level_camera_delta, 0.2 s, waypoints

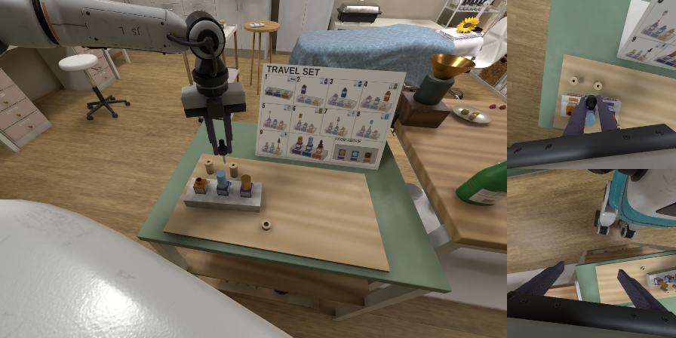R 303 158 23, 0 100 0, -89 0 45, 128. L -83 359 396, 0 100 0, 98 0 18, 25. Base. Head 27 48. Camera 506, 0 74 67, 100 0 0

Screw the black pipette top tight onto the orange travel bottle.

R500500500 L481489481499452501475 B500500500 E500500
